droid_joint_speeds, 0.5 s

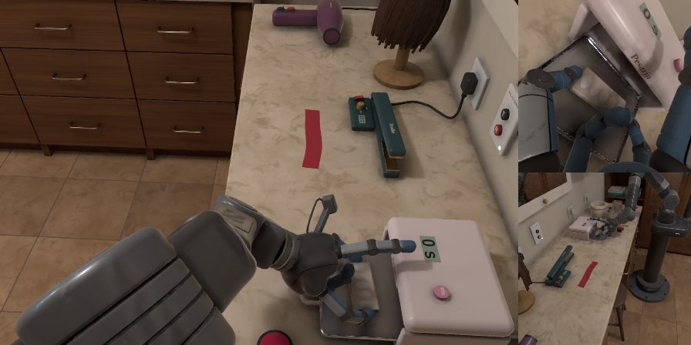R joints -93 -43 -124 120 64 -63 37, 359 -458 28, 7 -79 -60, -100 -9 0, 85, tips 0 -52 147, 113 0 129, 0 49 147, 21 0 94. Camera -76 -324 691, 72 5 -70, 6 -100 0

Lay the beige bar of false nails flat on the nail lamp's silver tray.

[0.00, 0.00, 0.00, 0.00, 0.00, 0.00, 0.00, 0.20, 0.000, -0.067, -0.001, 0.000, 0.000, 0.000, 0.000, 0.058, 0.004, 0.000, 0.000, 0.000]
